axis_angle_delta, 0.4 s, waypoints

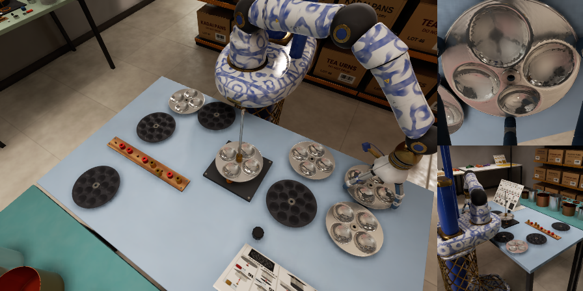R 243 577 803, 0 1 -100, -55 84 0, 142, tips 0 -84 145, 74 43 145, -72 42 146. Base. Camera 783 338 1515, -48 -33 -82, -53 85 -3

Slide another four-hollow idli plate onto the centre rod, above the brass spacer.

position: 0.0 0.0 -1.0; rotation: 1.00 0.00 -0.06 0.2; gripper: 14.1; thumb: 0.0 0.4 0.1; index: -0.8 -0.5 0.4; middle: 0.6 -0.4 0.3
base: 0.0 0.0 0.0
